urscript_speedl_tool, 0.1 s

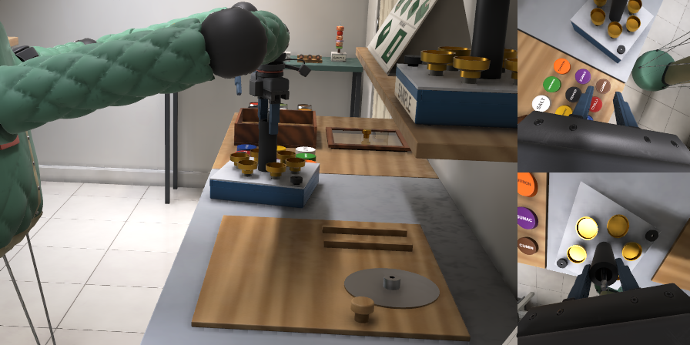R 34 387 1770, 1 100 0, 45 0 -89, 43. L -19 349 2046, 9 88 -47, -98 -1 -19, 37. Base. Camera 547, 1 27 96, 100 -3 0

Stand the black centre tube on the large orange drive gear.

speedl(in_tool([0.000, 0.000, 0.000, 0.00, 0.00, 0.00]), a=5) # right
rq_move(182) # right
speedl(in_tool([0.000, 0.000, 0.000, 0.00, 0.00, 0.00]), a=5) # left
rq_move(170) # left
set_base([0.000, 0.000, 0.00])
